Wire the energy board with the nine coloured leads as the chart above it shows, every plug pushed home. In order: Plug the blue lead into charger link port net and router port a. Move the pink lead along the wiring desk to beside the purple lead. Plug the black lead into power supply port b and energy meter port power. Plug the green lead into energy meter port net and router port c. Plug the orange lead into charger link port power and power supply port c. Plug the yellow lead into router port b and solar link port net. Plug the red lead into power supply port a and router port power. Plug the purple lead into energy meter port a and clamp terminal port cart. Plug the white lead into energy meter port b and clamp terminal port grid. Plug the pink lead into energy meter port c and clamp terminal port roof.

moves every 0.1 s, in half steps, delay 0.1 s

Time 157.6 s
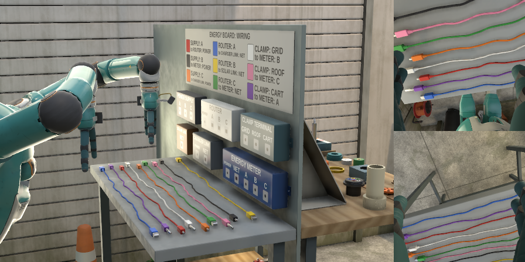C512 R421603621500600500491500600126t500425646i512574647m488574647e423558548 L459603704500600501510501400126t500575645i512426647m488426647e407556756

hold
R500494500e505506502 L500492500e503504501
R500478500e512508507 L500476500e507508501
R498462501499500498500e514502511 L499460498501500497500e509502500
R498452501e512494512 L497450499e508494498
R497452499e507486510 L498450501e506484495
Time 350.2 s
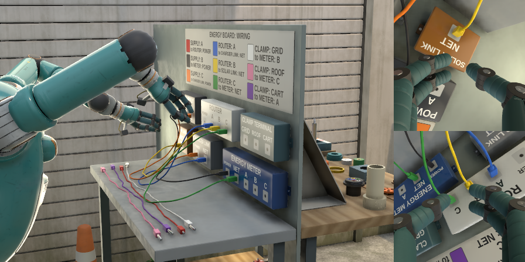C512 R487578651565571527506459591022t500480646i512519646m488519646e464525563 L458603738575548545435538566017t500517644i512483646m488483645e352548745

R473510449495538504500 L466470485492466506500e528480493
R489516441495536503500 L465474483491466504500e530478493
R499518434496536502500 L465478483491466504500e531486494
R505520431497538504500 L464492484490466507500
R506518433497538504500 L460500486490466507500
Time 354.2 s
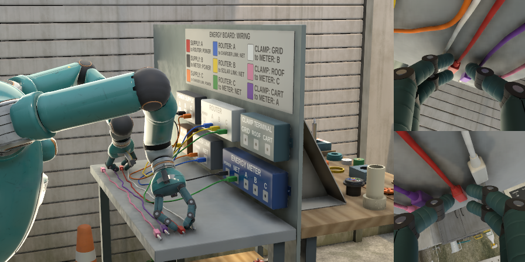C512 R485633574525574438596474508014t500485644i512516647m488516647e472546551 L431633715488575565415526455015t500517645i512485646m488484646e400553730

R500508500502500499500t500494502 L503500512
Rt500493502 L498500519
L495500522
Rt500492503 L495502522
Rt500492503 L496506515
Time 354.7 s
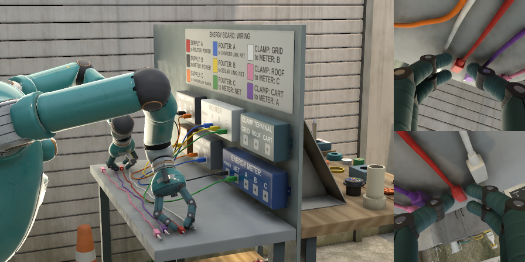C512 R485633574525574438596474507014t500485644i512516647m488516647e472546550 L431633719488575565415526455017t500518645i512484647m488483647e397553732

Rt500491503 L497510504
L498510501t500502501
Rt500490503
Lt500504502
Lt500505502
Rt500498503i500495500m500495500 Lt500500502i500504500m500504500
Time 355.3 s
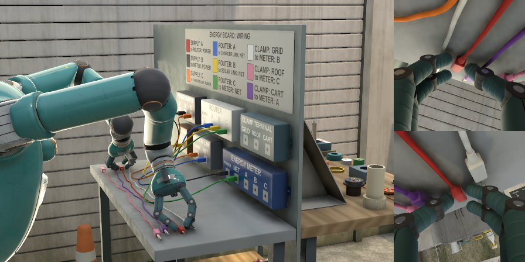C512 R485633574525574438596473507015t500485645i512516647m488516647e472546551 L430634721488574566415526455015t500515644i512483647m488483647e396553733

R499508498t500502501 L502506504t500498501i500505500m500505500
R500506500t500503501i500494500m500494500 L501506506t500498501i500505500m500505500
Rt500504501i500494500m500494500 Lt500497501i500505500m500505500
R502504499t500499501i500499500m500494500 Lt500501501i500501500m500505500
Rt500499500i500500499m500494500 Lm500505500
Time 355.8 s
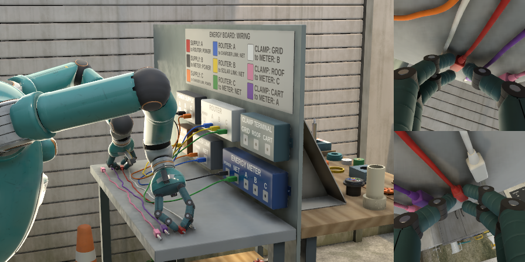C512 R485633574525574438596473507006t500488646i512512648m488509647e472546550 L431633721488575566415527455007t500512645i512487647m488489647e396553733

Rt500508497i500492497m500495498 Lt500502500m500505500
Rt500522489i500480491m500486492 Lm500505500
Rt500534478i500471485m500476485 Lm500506500
Rt500535475i500468482m500476485
Rt500532477i500467481 Lm500507499
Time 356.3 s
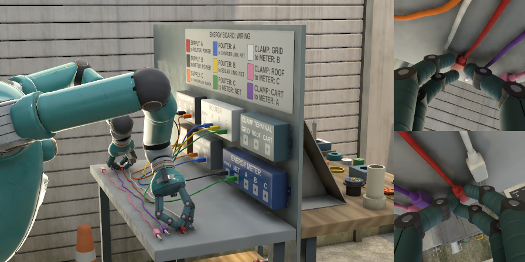C512 R485633574526574438596473507000t500493644i512513647m488497641e472546550 L431633721489574566415527455007t500514645i512487647m488493647e396553733

R502500499t500530479i500466481m500485491 L498504501t500493497i500506498m500507497
R499492498 L496498502t500478489i500517492m500518490
R490478498500496500500i500465480 L490484498t500467479i500526486m500527483
R479462497500492500500t500525484i500468483m500489493 L481466489t500469479i500527485
R457448494500484500500t500520489i500473486m500493496 L466450476t500476485i500524488m500514491e485464501
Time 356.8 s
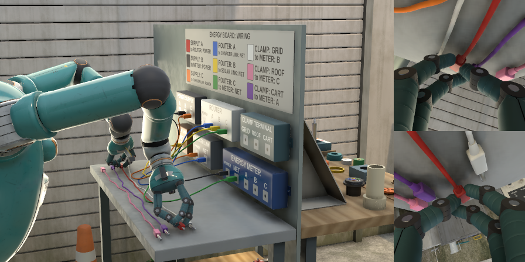C512 R484630574527574439596473509000t500493643i512513647m488496641e471544549 L429631721488575566415526455000t500508643i512488646m488505642e395552734

R442438494500476500500t500515493i500477490m500497499 L456440468t500482491i500520491m500508495e486444493
R450428506498472501500t500512495i500479491m500499500 L464436466500508500500t500488495i500516494m500504498e490438487
R469420519498470501500m500499499 L479434470501514502500t500485493i500518492m500507496
R491420537498470501500i500480491 L500436478501522502500e486444485
R505426553498470501500t500514493 L518440487500530500500t500486492i500517492m500507496
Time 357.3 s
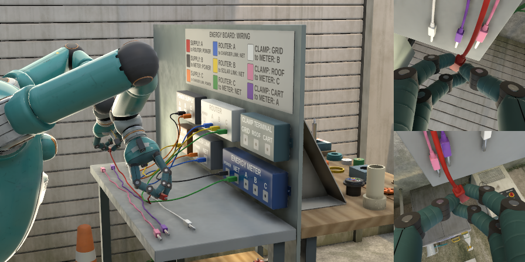C512 R473610576541574448591473533000t500492645i512513648m488498642e466531545 L421613713494574566412527462000t500508643i512487647m488504643e390539732

R511430570499470498500e481456529 L529440501500534500500t500488494i500516493m500505497
R509436580499470498500 L531446518500534500500t500487494m500506497
R506444586500470500500 L530454535500534500500
R506446588500470500500 L532456544502536499500
R507446585500470500500 L533458551502536499500
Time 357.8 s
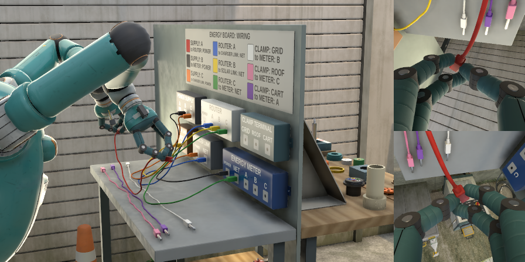C512 R476592598555574461577473558000t500492644i512513648m488498642e461521552 L430598717516574565404527492000t500508644i512487647m488503643e379531734

R507446585499470498500 L533458551500536500500
R506446588499468498500e483478539 L533458551500536500500
R506448588500468500500e482480537 L531458552502536499500
R505456589500470500500e487486537 L532458553502536499500
R503468590500470500500e488494545 L533458551500536500500
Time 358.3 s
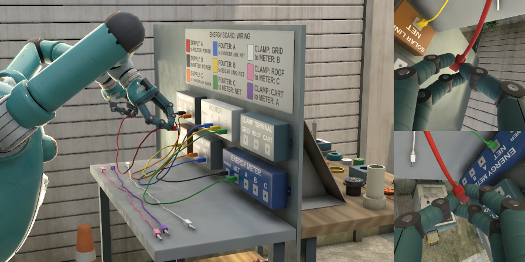C512 R478577622564574479557473578000t500492644i512513648m488498642e457516564 L440586731537574557407527525000t500508644i512487647m488503643e358534740

R499484596502468499500e491502551 L533458551500536500500
R496498599501468497500t500515492i500478489m500496498e494510556 L533462551502536499500
R495502600499470498500t500515493e491512560 L535470545501534497500
R496506599500470500500t500518490i500475487m500493496e492516557 L537482540499534498500
R500506598502468499500t500522488i500472485m500491495e493518550 L539494535500536500500
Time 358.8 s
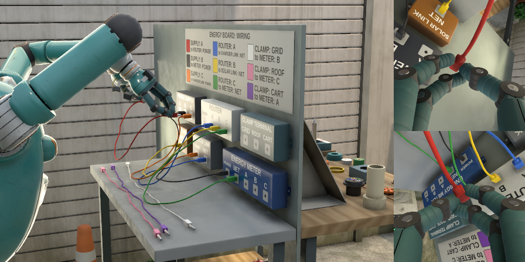C512 R477575650568573498532473591000t500492644i512513647m488498642e455516579 L450576744554573542420528554000t500508644i512487647m488503643e347538741

R505504593502468499500t500525485i500470483m500489493 L540500532502536499500
R519506577500468500500t500528482i500467481m500487492 L538504528502536499500
R536504561500470500500t500530479i500464478m500485490 L535502528502532499500
R547506547500470500500 L527502520502524499500
R549506539502472499500t500530480 L519502513500516500500
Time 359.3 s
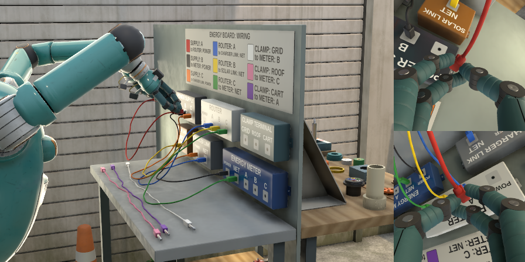C512 R483576672566573518504473596000t500493644i512513647m488495641e455523589 L460576753564573524441527576000t500508644i512487647m488503643e347539742

R539502526501478497500t500529481i500463478 L510502506500508500500
R526502517501484497500t500525485i500466481m500489494
R513500509t500519489i500470484m500493496
Rt500514494i500475488m500497499e498496496
Rt500511495i500477489m500499500
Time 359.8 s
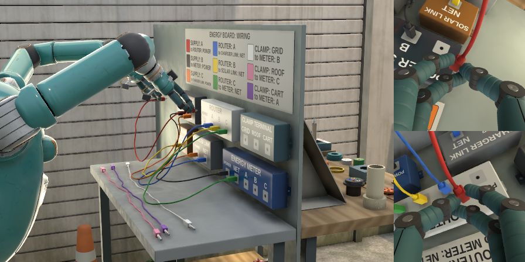C512 R491577678563572528489472596000t500493644i512513648m488496641e458527588 L462576754565573520445527579000t500508644i512487647m488503643e349539742

hold
L500498500
hold
hold
hold
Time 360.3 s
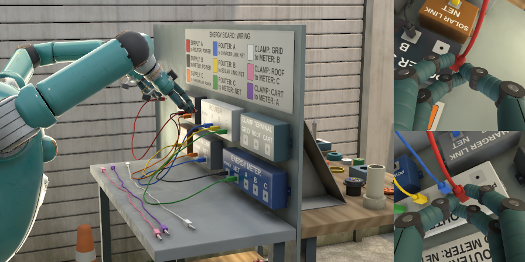C512 R491576678563572528490472596000t500492645i512513647m488496642e458527588 L462576754565573520445527579000t500508644i512487647m488503643e349539742

hold
hold
hold
hold
R499502503 L502502499
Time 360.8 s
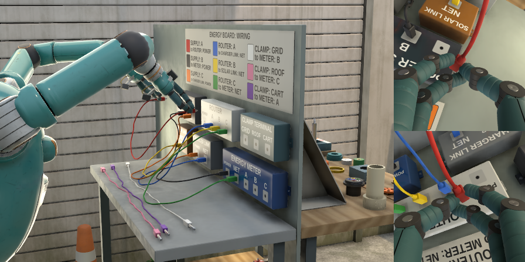C512 R491576678563572528490472596000t500492645i512513647m488496642e458527588 L462576754565573520445527579000t500508644i512487647m488503643e349539742

R502510508499500503500 L506510495500502500500
R504522518498500505500 L514520491
R507532528498498505500 L522532485500502500500
R508538531498498505500 L527538483499504503500
R511538532498500505500 L530534484
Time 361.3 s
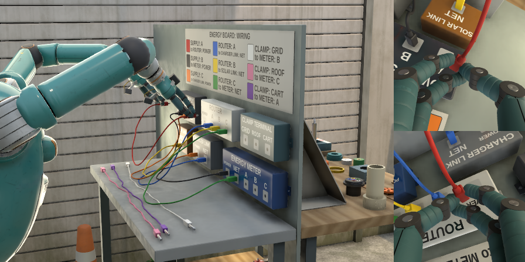C512 R492582682561575527490473596000t500492645i512513647m488496642e457530592 L465582751566573519446527580000t500508644i512487647m488503643e351539742

R511532528498500505500 L527528487
R513518518 L520516495
R513506509 L514506502
R512500506 L512500503e512492497
R511500504 L511498504
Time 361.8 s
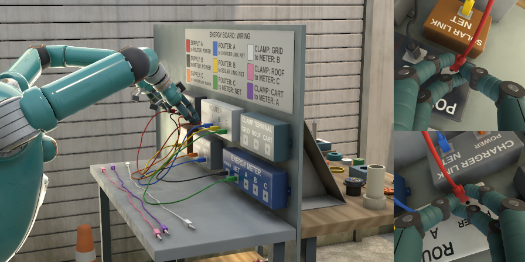C512 R495588688558577526491474596000t500492645i512513647m488496642e457536598 L471587749565574518447527580000t500508644i512487647m488503643e358539742

R508500503 L510498502
R508502503 L508502503
R511500504 L509500505
R511500504 L512502506
R513502505 L513502505
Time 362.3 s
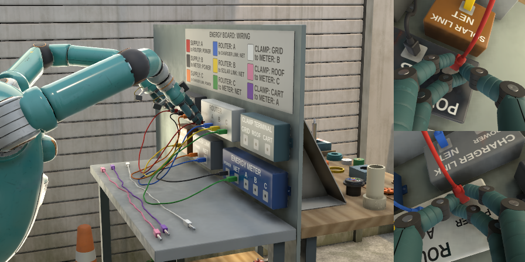C512 R498587689558577527490474596000t500491645i512513647m488496642e457538599 L474587750565574518447527580000t500508644i512487647m488503643e361538741

R513502505t500514494i500476488m500497498 L513502505t500484492i500518493m500508496
R512502503t500518491i500474486m500494496 Lt500481489i500520491m500511494
R512504503t500522488i500471484m500492495 Lt500478487i500523489m500513492
Rt500525485i500469482m500490493 L506502504t500475484i500526487m500515490
Rt500528483i500466480m500488492 Lt500472482i500529485m500517489
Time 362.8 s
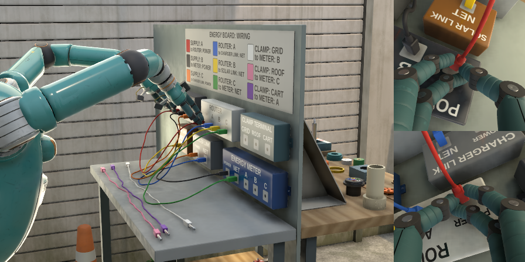C512 R498587689558577527490474596000t500491645i512512647m488495641e456539600 L475587750565574518447527580000t500508643i512487647m488505643e363538741

Rt500531480i500464477m500486490 Lt500470479i500532483m500519487
R508500503 L511502504
L514502502
R511502504t500530481m500487491 L517502503i500532482
R515502504 L518504505
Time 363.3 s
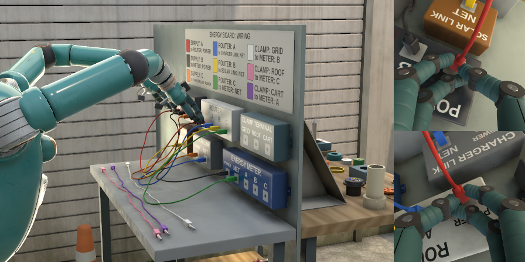C512 R498587689558577527490474596000t500492644i512512647m488494640e456539600 L476587751565574518447527580000t500506642i512487647m488506642e363538741

R518504505 L520504506
R520506506 L523504507
R520506506
R520504506
hold
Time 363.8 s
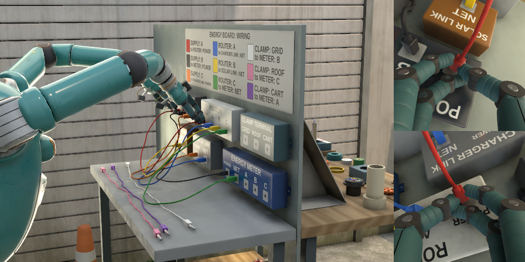C512 R499587690558577527490474596000t500492644i512512647m488494640e456539601 L476587751564574518447527580000t500506642i512487647m488506642e365538741

hold
R511504504t500523487i500471484m500490494 L512500503t500478486i500525488m500513491
R503502501t500508496i500489496m500496498 L505498502t500492496i500509497m500505497
R500502500t500499500i500501500m500501500 L504498500t500501500i500499500m500499500
Rt500498500i500502500m500502500e497492499 L504500498t500502500i500498500m500498500
R500500500t500497500i500502500m500503500 L504500498t500502500i500497500m500498500
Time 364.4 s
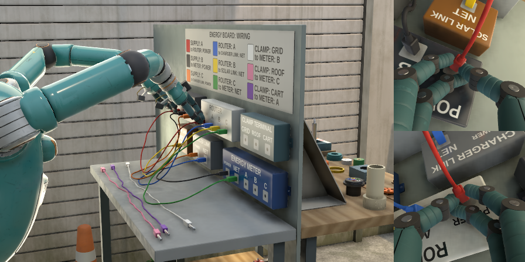C512 R499587690559577527490474596000t500491644i512513647m488495641e456539600 L476587751565574518447527580000t500508642i512486647m488505642e364538741

R498500501t500496500i500503499m500504500 L501500497t500503500i500496500m500497500
Rt500491501i500508499m500517504 L498500496t500508502i500493500m500481503
R496500500i500506499m500520505 L497498495t500508502i500496499m500479503
R496498500t500494501i500503500m500517505 L496498495t500507502i500499499m500482503
R493498499t500497500m500513503 L495498498t500505501m500489502
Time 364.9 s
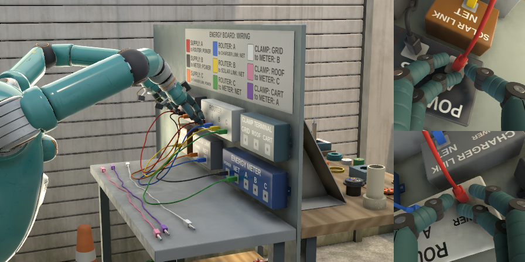C512 R499587690559577527491474596014t500483645i512520647m488507643e456538600 L476587750565574518447527580013t500516644i512479647m488492644e363538741

R490492498t500498500i500499500m500507502 L490494498t500503501
R487486495 L487486495m500497501
R478476491 L476476491
R469466486 L467468487500502500500
R465464488 L465466488
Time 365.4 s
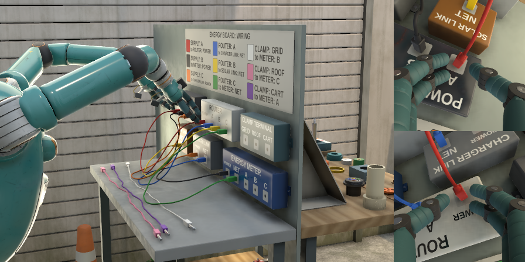C512 R495584689559577527491474596024t500479645i512520647m488520647e456535599 L473584748565574518447527580023t500521645i512480646m488481646e359538741

R469470490 L470470488
R481484493 L483484493
L495496498
hold
hold
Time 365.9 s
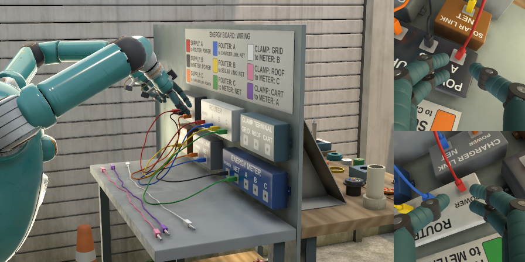C512 R489578686559577527490474596024t500479645i512520647m488520647e455530596 L466578746565574518448527581023t500521645i512480646m488481646e353538742

R485498492500506500500m500499500 L489500496500494500500
R466498481500514500500i500499500 L477500489500486500500i500501500
R445498469499524498500e479470503 L460498481500476500500
R428502457499532498500e474466506 L449500476500468500500
R433504443500536500500e480472501 L441502473500466500500
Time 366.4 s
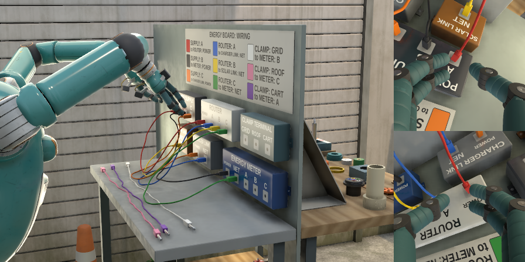C512 R482577682561576520500474597023t500479645i512520647m488519647e453527596 L461577744563574524440527575023t500521645i512480646m488481646e350538742

R450508433500538500500e488478494 L441504473500464500500e483496497
R477512420498538501500e499482483 L445510473498462501500
R497516410498538501500 L449518476499464503500
R506522406500538500500 L450534479499464503500
R506518406499538498500 L455540479500462500500
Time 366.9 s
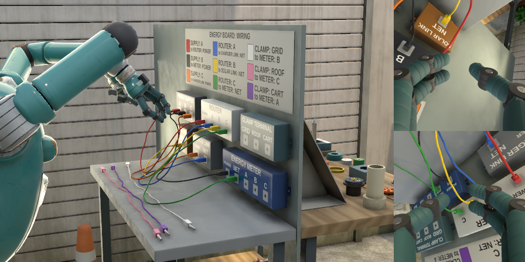C512 R471580661565576498534474591023t500479645i512520647m488519647e451521592 L445580737552574544418527550023t500521645i512481646m488481646e346538741

R508520405497538499500e517494461 L455546479500462500500
R508522405498538501500e516494459 L455546479499464503500
R506524406500538500500e516498459 L456544481499464503500
R504532407500538500500 L456546481500462500500
R502534411500536500500 L460548481500462500500
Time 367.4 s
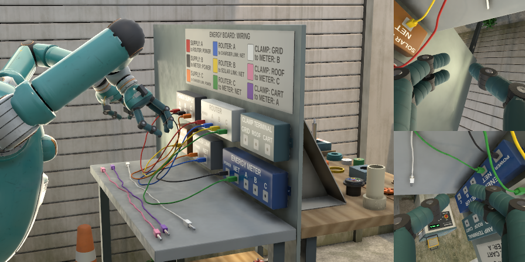C512 R473586634561575475563474573023t500479645i512520647m488519647e456520581 L432591732533574559406527519023t500521645i512481646m488481646e353537741

R501538413497536499500e503490470 L465550483500464500500
R501540413497538499500e500486471 L472554487498464501500
R501538413500538500500e511504464 L475558490498462501500
R507546412500538500500e521518457 L477562489500462500500
R515548415500538500500 L479562488500464500500
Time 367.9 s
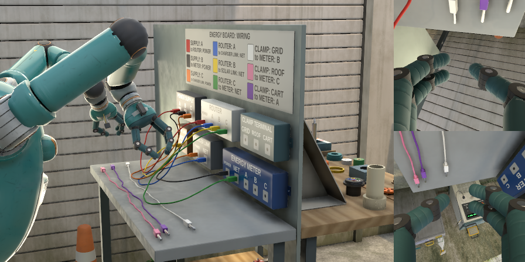C512 R472596609548575455584474547023t500479645i512520647m488519647e459520571 L422606728511574566405527485023t500521645i512481646m488481646e367537740

R520550422500536500500 L480560490500464500500
R523554427499534498500 L481558489500464500500e553520490
R517560439499526498500 L490554487500468500500e552522488
R507562455500516500500 L502546486500474500500e549520488
R495562467500508500500 L523530483498482501500
